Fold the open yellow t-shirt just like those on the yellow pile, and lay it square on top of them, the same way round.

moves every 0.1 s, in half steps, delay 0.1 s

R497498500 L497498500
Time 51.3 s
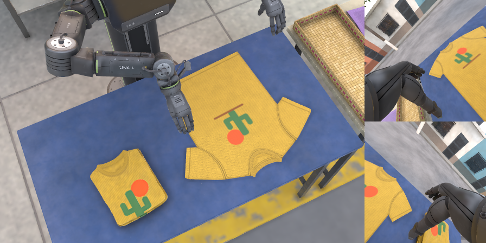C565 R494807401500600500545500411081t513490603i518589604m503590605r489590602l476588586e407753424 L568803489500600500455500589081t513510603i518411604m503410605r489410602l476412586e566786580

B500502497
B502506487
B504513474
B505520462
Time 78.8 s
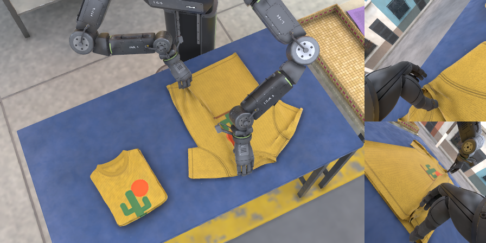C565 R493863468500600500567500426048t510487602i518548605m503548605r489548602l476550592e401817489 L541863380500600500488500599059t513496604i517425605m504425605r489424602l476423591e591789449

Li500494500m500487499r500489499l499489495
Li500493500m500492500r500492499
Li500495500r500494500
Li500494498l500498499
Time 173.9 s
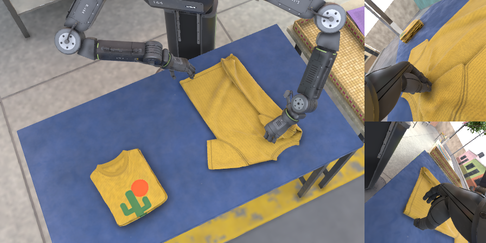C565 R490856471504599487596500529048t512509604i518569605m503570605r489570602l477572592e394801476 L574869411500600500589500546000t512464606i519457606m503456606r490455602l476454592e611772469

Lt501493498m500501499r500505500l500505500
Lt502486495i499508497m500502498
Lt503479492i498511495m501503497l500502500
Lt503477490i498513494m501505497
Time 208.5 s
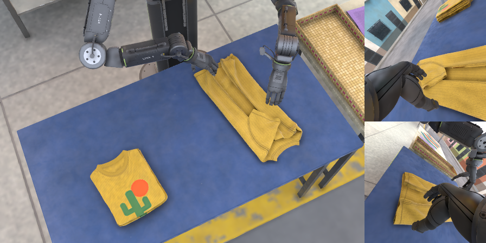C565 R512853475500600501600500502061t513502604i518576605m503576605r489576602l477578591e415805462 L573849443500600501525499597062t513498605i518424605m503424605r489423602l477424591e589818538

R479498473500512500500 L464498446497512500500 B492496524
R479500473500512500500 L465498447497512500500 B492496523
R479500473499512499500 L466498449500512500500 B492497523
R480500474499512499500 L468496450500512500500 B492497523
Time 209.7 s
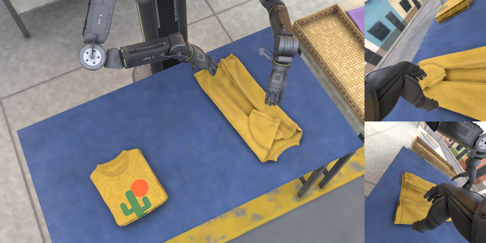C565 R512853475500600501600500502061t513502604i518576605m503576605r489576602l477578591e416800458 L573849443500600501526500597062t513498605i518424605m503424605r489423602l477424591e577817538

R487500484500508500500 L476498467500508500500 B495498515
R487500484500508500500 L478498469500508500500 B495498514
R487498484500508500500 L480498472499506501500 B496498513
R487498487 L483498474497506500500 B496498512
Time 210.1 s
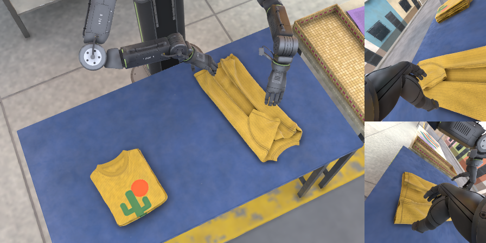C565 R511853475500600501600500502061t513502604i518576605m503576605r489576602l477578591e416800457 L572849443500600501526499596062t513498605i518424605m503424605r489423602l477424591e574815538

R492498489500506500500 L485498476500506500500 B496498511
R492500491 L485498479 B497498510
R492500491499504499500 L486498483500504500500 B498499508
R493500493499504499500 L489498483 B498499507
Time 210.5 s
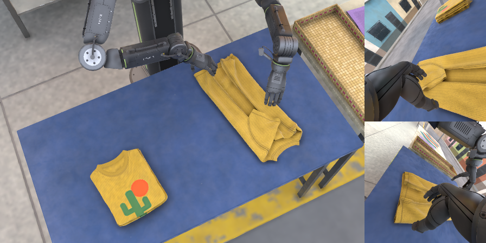C565 R511853475500600501600500501061t513502604i518576605m503576605r489576602l477578591e416799456 L572848443500600501526500596062t513498605i518424605m503424605r489423602l477424591e572814537

R496498493500504500500 L492500489499504499500 B498499506
R496498496 L493498490 B498499505
R497498497500502500500 L494498494 B498500504
L496498496
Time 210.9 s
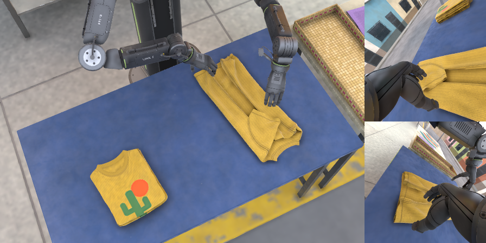C565 R511853475500600501600500501061t513502604i518576605m503576605r489576602l477578591e416798456 L572849442500600500526500596062t513498605i518424605m503424605r489423602l477424591e570813537

R499498501
hold
hold
R499500501
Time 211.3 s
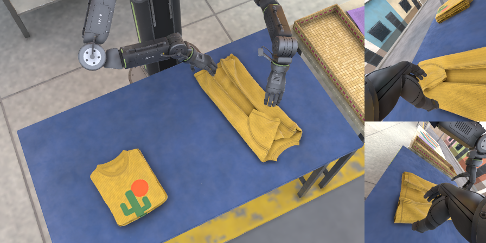C565 R511853475500600501600500501061t513502604i518576605m503576605r489576602l477578591e416798456 L572848442500600500526500596062t513498605i518424605m503424605r489423602l477424591e570813537

hold
hold
R500498503500502500500 L496498510500498500500
R500498503500506500500 L491498517500496500500
R500498503500510500500 L487498527499492501500
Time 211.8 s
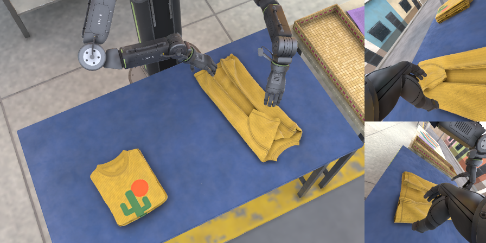C565 R511853475500600501600500501061t513502604i518576605m503576605r489576602l477578591e416798456 L572848442500600500526500597062t513498605i518424605m503424605r489423602l477424591e570813537

R500498503500514497500 L481500535499490501500
R500500503500516497500 L476500546499486501500
R501500504500520497500 L471500554499484501500
R501500504501522499500 L470502558499482501500
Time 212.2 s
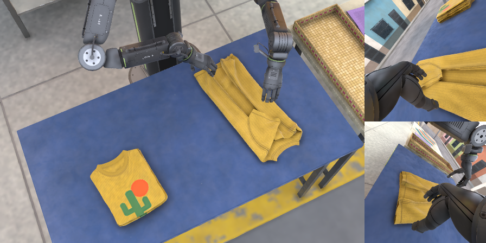C565 R511853475501600501600499494061t513502604i518576605m503576605r489576602l477578591e415800457 L569849447500600499521501598062t513498605i518424605m503424605r489423602l477424591e570817543

R501500504500524497500 L468504559499482501500
R501500504500524497500 L468504559497482503500
R500500503500524497500 L468504559497482503500
R500500503500524497500 L468504556499482501500
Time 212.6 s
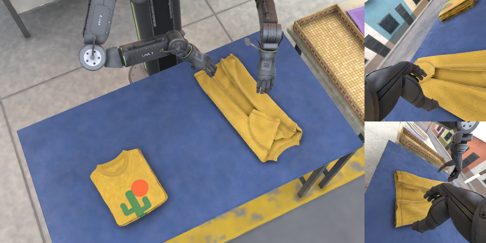C565 R511853475503600501598498480061t513502604i518576605m503576605r489576602l477578591e415803459 L564849457499600498510502599062t513498605i518424605m503424605r489423602l477424591e568822554

R500500503500524497500 L468506556499482501500
R501500504500524497500 L470506555499482501500
R501500504500522497500 L470508555499482501500
R501502504501522499500 L469508554499482501500
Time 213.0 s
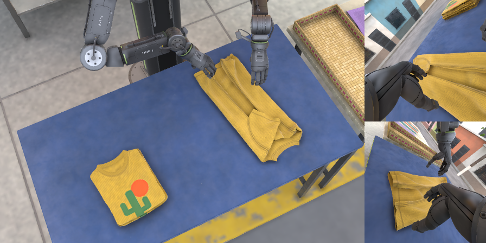C565 R512853476504600501594496467061t513502604i518576605m503576605r489576602l477578591e415807462 L559850466499600496499504600062t513498605i518424605m503424605r489423602l477424591e565826563

R501502504501524499500 L469508554499482501500
R501502504500524497500 L469508554497482503500
R500502506500524497500 L470508552497482503500
R500502506499522499500 L470510552499482501500
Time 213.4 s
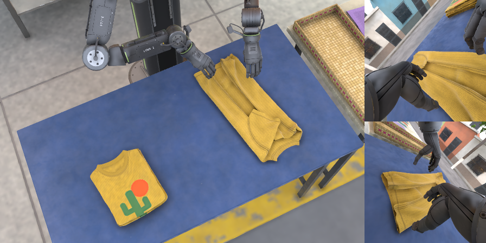C565 R512853476506600501589495454061t513502604i518576605m503576605r489576602l477578591e416810465 L554852475498600495488505599062t513498605i518424605m503424605r489423602l477424591e560829573

R500504506499520499500 L470512552499484501500
R501508504499516499500 L469514551499486501500
R501514504499514499500 L470518549497488500500
R500518506499514499500e506514511 L470522549499488499500
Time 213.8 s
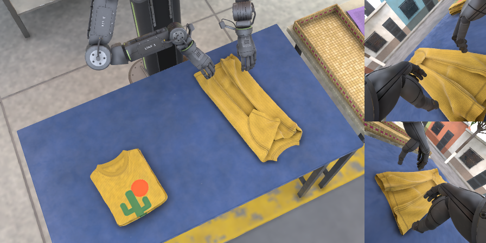C565 R512854477507600500582494444061t513502604i518576605m503576605r489576602l477578591e417813468 L549854484498600493478506597062t513498605i518424605m503424605r489423602l477424591e555831582

R501522507497514497500e506514514 L470526546499488499500
R500522506497512497500 L473524541499490499500
R500520506499510499500 L479522535499492499500
R499516504499508499500 L483516528499494499500
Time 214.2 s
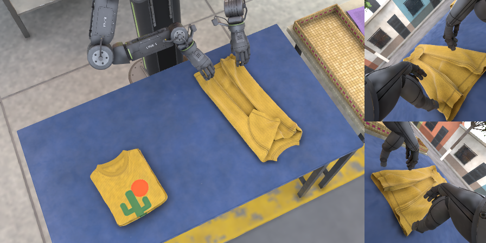C565 R513858477508600498577493437061t513502604i518576605m503576605r489576602l477578591e418816470 L544858492499600492472507596062t513498605i518424605m503424605r489423602l477424591e549831591

R500510503499506499500 L487512521500494500500
R500506503500504500500 L493506513500496500500
L496504507
hold
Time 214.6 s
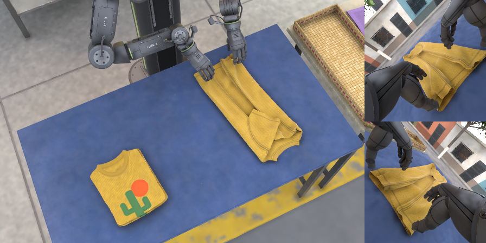C565 R513860478509600498575492434061t513502604i518576605m503576605r489576602l477578591e418817472 L542860496499600491468508595062t513498605i518424605m503424605r489423602l477424591e545831595

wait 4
L500498503
R500500503 L503498503
hold
L500500503
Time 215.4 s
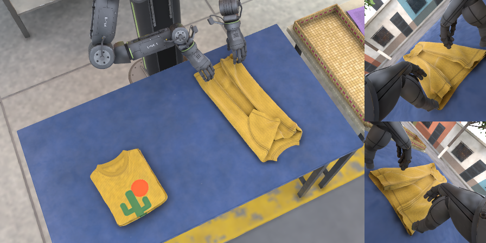C565 R513860478508600498575492434061t513502604i518576605m503576605r489576602l477578591e418818472 L542860496499600491468508595062t513498605i518424605m503424605r489423602l477424591e545831596

hold
L499500501
hold
Lt499507500i500506500m500506500r500505500l500505501
Li500517500m500513501r500516500l498514502
Lt499506500i501511502m499510503r499513501l498517502
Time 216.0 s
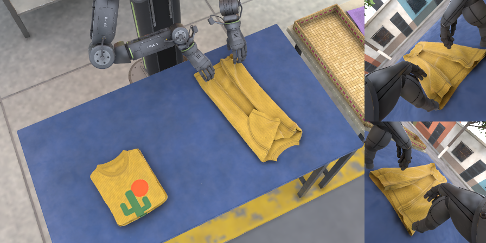C565 R513860478508600498575492434061t513502604i518576605m503576605r489576602l477578591e419818472 L542860496499600491468508595062t512501605i518427605m503427605r489426602l477427592e545831596

Li501509502m499510503r499512501l499517501
Li500510501m500511501r500512500l502514499
Li500514499m500514499r501512499
Li499513498m501513497r501511499
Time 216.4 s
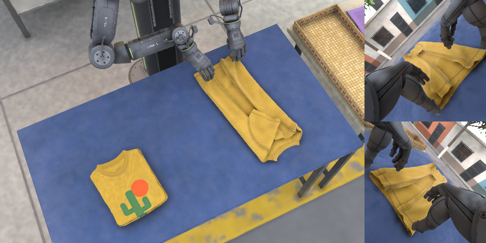C565 R513860478508600498575492434061t513502604i518576605m503576605r489576602l477578591e419818472 L542860496499600491468508595051t511505605i518442607m503441608r488443603l476448593e545831596

hold
hold
hold
Rt499492500i500487500m500487500r500487500l497498501
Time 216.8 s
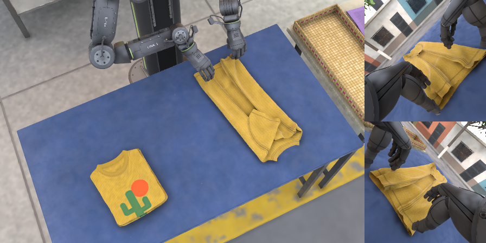C565 R513860478508600498575492434061t513502604i518576605m503576605r489576602l477578591e419818472 L542860496499600491468508595041t511505605i517452606m504452605r489452602l477450592e545831596

Ri501488501m500489502r499487501l496487503
Rt499494500i501490502m499490503r499488502l497484504
Ri500491502m500490502r500489501l499485502
Ri500489500m500488500r501488500l501489500
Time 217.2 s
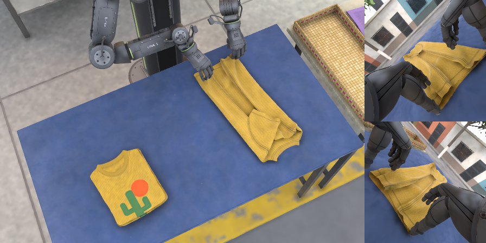C565 R513860478508600498575492434058t511494604i519564607m503565607r488563603l473565594e419818472 L542860496499600491468508595041t511505605i517452606m504452605r489452602l477450592e545831596

Ri499486498m501486498r501487499l501494500
Ri499489498m500489498l502494499
Rr500495499l502494499
Rm500497499l502496499
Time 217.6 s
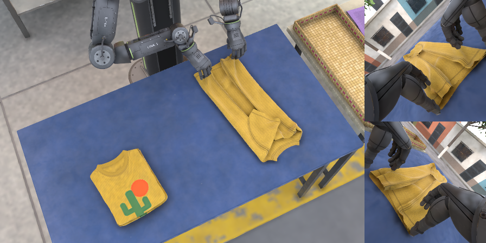C565 R513860478508600498575492434043t511494605i518550606m503549606r489550603l475555594e419818472 L542860496499600491468508595041t511505605i517452606m504452605r489452602l477450592e545831596

Rl501496498
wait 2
R499502501 L499504501
R499508501 L499508501
R499516501 L497516500
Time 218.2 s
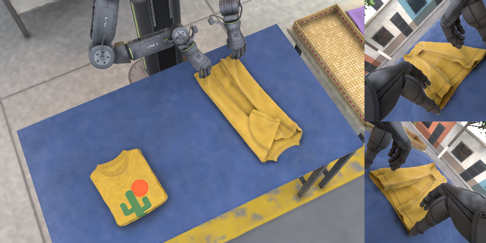C565 R513860478508600498575492434041t511494605i517548605m503548605r489549602l476550591e419818472 L542861496499600492468508595041t511505605i517452606m504452605r489452602l477450592e545831596

R500522503 L497522500
R501530501 L496530499
R500536503 L496534499
R500536503 L496534499
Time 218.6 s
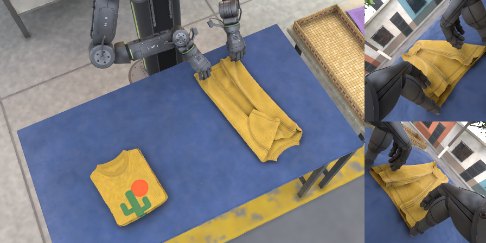C565 R513865478508600498575493434041t511494605i517548605m503548605r489549602l476550591e418818473 L541865496499600491468508595041t511505605i517452606m504452605r489452602l477450592e544831596

R500532503 L496530499
R500524503 L497524500
R499516501 L497516500
R499510501 L499510501
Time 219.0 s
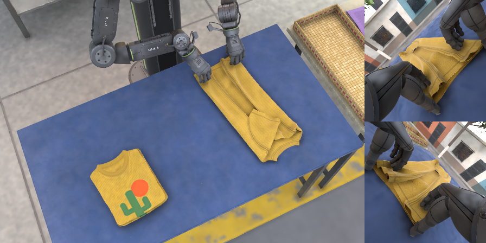C565 R513870478508600498575493434041t511494605i517548605m503548605r489549602l476550591e419820475 L541870495499600491468508595041t511505605i517452606m504452605r489452602l477450592e543831596

L499506501
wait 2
Rt500501499 Lt500499500
Rt500503500 Lt502486500
Rt500506500 Lt503477501
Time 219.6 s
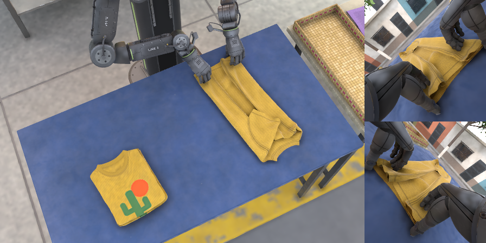C565 R513870478509600498575492434041t511495604i517548605m503547605r489548602l476550591e419820475 L541870495499600491468508594040t511505605i517453605m504452605r489452602l477450592e543831596

Rt499500500 Lt504464499
Rt500498500 Lt503465496
Rt499495500 Lt502466492
Lt502482495
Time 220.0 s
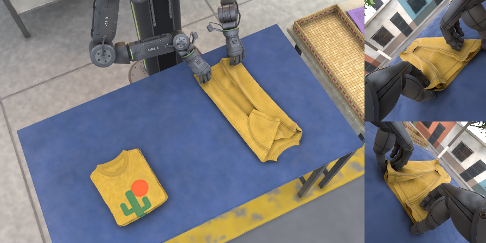C565 R513870478509600498575492434039t511497604i517548605m503547605r489548602l476550591e419820475 L541870495499600491468508594009t515473605i517452605m504452605r489452602l477450592e543831596

Lt501496499
Lt501501501
Lt500502501
Rt500501500
Rt500502499
Rt500505499
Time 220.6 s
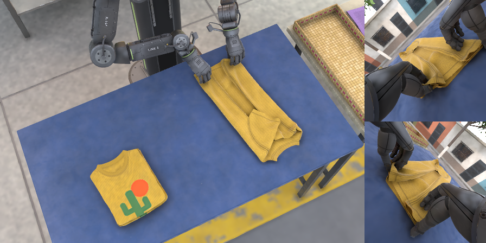C565 R513870478509600498575492434041t511494604i517548605m503547605r489548602l476550591e419820475 L541870495499600491468508594002t516466604i517452606m504452605r489452602l477450592e543831596

hold
Rt503513500
Rt504524501
Rt504530501
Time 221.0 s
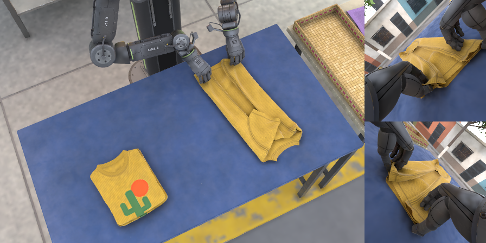C565 R513870478509600498575492434035t511500604i517548605m503547605r489548602l476550591e419820475 L541870495499600491468508594002t516466604i517452606m504452605r489452602l477450592e543831596

Rt502525500
Rt501524498
Rt502521496
Rt501509498
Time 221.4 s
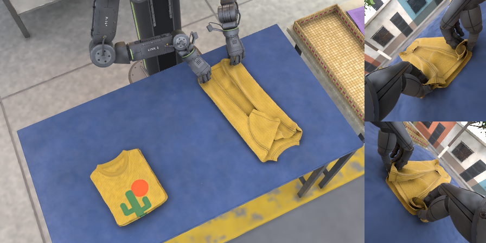C565 R513870478509600498575492434007t515529605i517548606m503548605r489548602l476550591e419820475 L541870495499600491468508594002t516466604i517452606m504452605r489452602l477450592e543831596

Rt501502499
Rt501500499
hold
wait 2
Rt499491500
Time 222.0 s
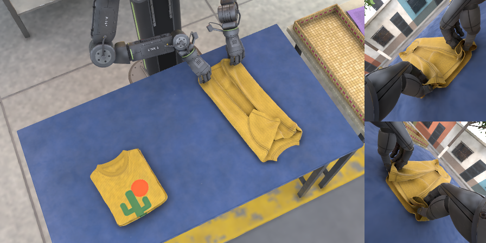C565 R513870478509600498575492434003t516533604i517549606m503548605r489548602l476550591e418820475 L541870495499600491468508594002t516466604i517452606m504452605r489452602l477450592e543831596

Rt498478500
Rt497471500
hold
R499504501
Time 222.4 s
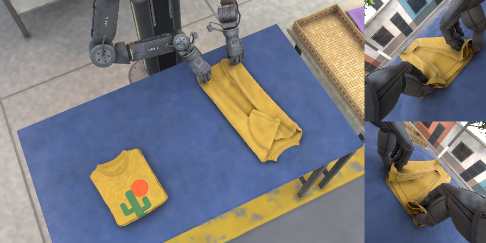C565 R513870478509600498575492434021t514515605i517548605m503547605r489548602l476550591e419820475 L541870495499600491468508594002t516466604i517452606m504452605r489452602l477450592e543831596

hold
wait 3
R497494503497500497500
R496486504496500496500
R496486504
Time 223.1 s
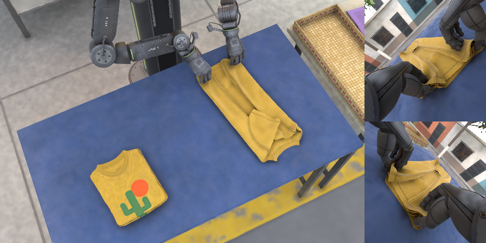C565 R513870478509600498575492434027t513508605i517548605m503547605r489548602l476550591e419820475 L541870495499600491468508594002t516466604i517452606m504452605r489452602l477450592e543831596

hold
hold
R500498500
hold
hold
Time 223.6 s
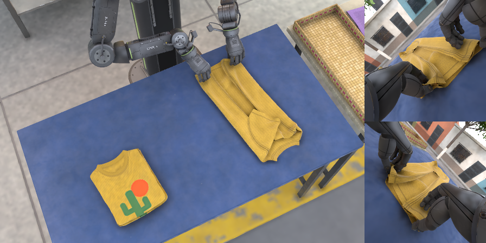C565 R513868478510599496574490434033t513502604i517548605m503548605r489548602l476550591e418820476 L541870495499600491468508594002t516466604i517452606m504452605r489452602l477450592e543831596

hold
Rt500499500
Rt498491500
Rt498491500
Rt499493499
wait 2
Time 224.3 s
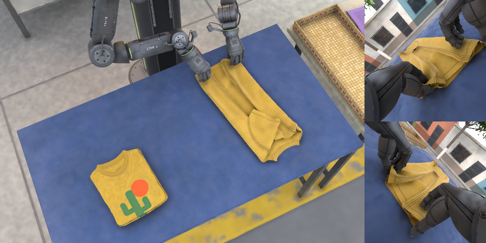C565 R513868478510599496574490434041t511494604i517548605m503548605r489548602l476550591e418820476 L541870495499600491468508594002t516466604i517452606m504452605r489452602l477450592e543831596

hold
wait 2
Rt501508501
hold
hold
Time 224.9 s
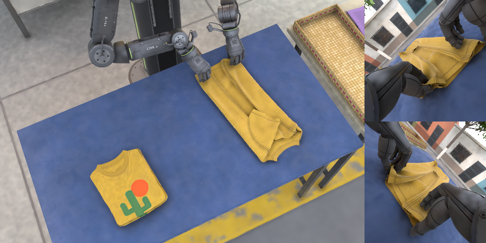C565 R513868478510599496574490434039t512497604i517548605m503548605r489548602l476550591e418820476 L541870495499600491468508594002t516466604i517452606m504452605r489452602l477450592e543831596

hold
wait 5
R501502501494500497500
R503506503490500493500
R504510504490500493500e500506508
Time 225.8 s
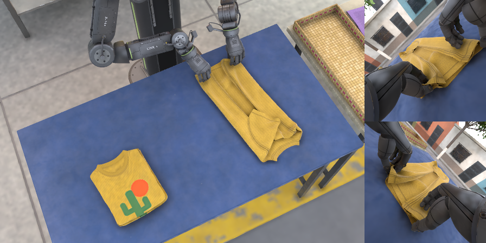C565 R513868478511599495574489434034t512501605i517548605m503548605r489548602l476550591e418820476 L541870495499600491468508594002t516466604i517452606m504452605r489452602l477450592e543831596

R504512504492500494500e500506506
hold
hold
R500508500t501501499
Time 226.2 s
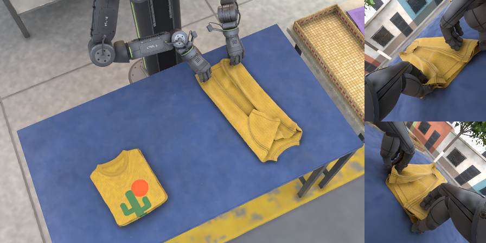C565 R514869479514599490574483435034t511501605i517548605m503548605r489548602l476550591e418821477 L541870495499600491468508594002t516466604i517452606m504452605r489452602l477450592e543831596

Rt501499499
hold
Rt500501500
Rt503515501
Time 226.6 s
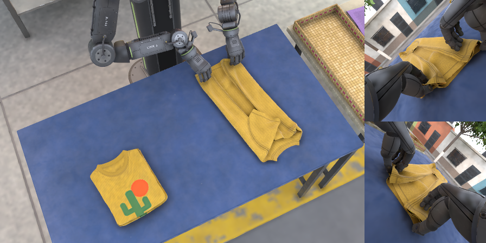C565 R514870479514599491574484435035t511500603i517548605m503548605r489548602l476550591e418821477 L541870495499600491468508594002t516466604i517452606m504452605r489452602l477450592e543831596

hold
R499506499
hold
hold
Rt502509500
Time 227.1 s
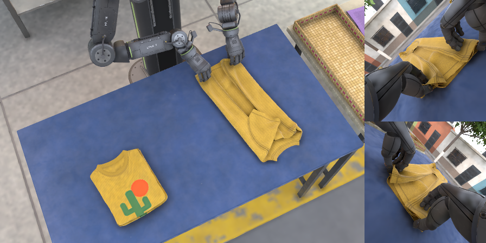C565 R513870479514599491574484435029t512507604i517548605m503548605r489548602l476550591e418821477 L541870495499600491468509594002t516466604i517451606m504452605r489452602l477450592e543831596

Rt502509500
Rt501509500
Rt501509500
Rt501509499
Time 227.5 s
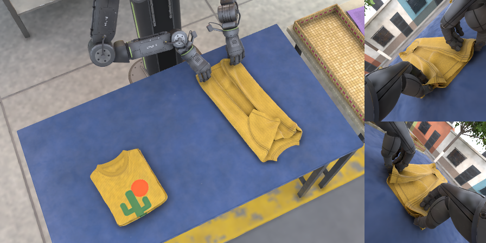C565 R514870479514599491574483435023t513512605i517548605m503548605r489548602l476550591e418821477 L541870495499600491468508594002t516466604i517452606m504452605r489452602l477450592e543831596

Rt501509499
Rt501509499
Rt501508499
Rt501507499
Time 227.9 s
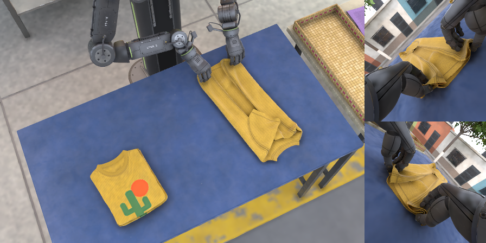C565 R514870479514599490574483435016t514520604i517548605m503548605r489548602l476550591e418821477 L541870495499600491468508594002t516466604i517452606m504452605r489452602l477450592e543831596

Rt501507499
hold
hold
hold
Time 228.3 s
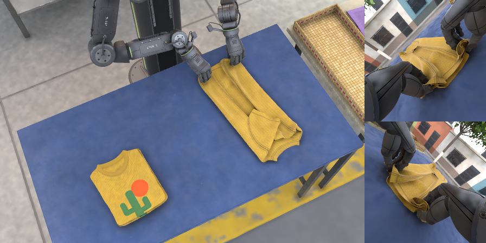C565 R514870479514599490574483435007t515528603i517548605m503547605r489548602l476550591e418821477 L541870495499600491468508594002t516466604i517452606m504452605r489452602l477450592e543831596

hold
Rt498501501i500495500m500495500r500495500l500495500 Lt497496500i500506500m500504500r500506500l500506500
hold
Rt498502501i500494499m500495500r500495500l501495500 L499504501t497495500i500507499m500505500r500506500l500506500
Rt499504500i500493498m500494499r500494500l501495500 Li500503499m500505500r500506499l500506500
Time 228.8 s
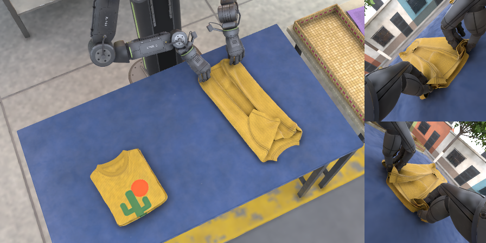C565 R514870478514598490574483435005t514528604i517545606m503545606r489544602l476546592e418821477 L541870495499600491468508594000t515466605i517454607m504454606r489457603l477455592e543831596

Rt499505500m500494499r500494500l500495500 Lt498498499m500506500
Rt499507500l500496500 Lm500507499
Rt500509497m501497498 Lt500481493i499513495m500506496
Rt502527488i498486494m501492495 Lt502464483i498521491m501509494
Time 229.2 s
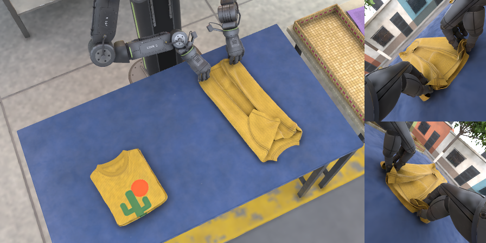C565 R514870478514598490574483435002t513528606i518543606m503542606r489539603l476540592e418821477 L541870495499600491468508594000t514468606i517456606m503458607r489461602l476460592e543831596

Rt505541476i497477488m502487493 Lt506452468i497528484m501512491
Rt506544471i496474485m502485492
Rt506544471
Li496529484
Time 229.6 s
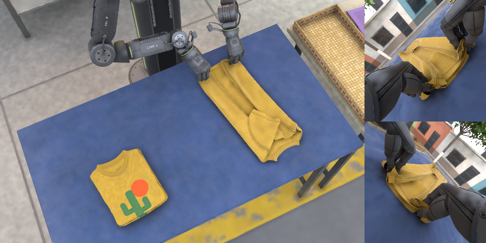C565 R514870479514598490574483435000t513529605i518542606m502542606r489539603l477540592e418821477 L541870495499600491468508594000t516465606i519455606m504460604r489462602l476460592e543831596

Lm500509495
Rt506544471
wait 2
R500496500 L499498501500500500500
R500488497503500500500 L500490500499500499500
R501476496504500501500 L501478499496500499500
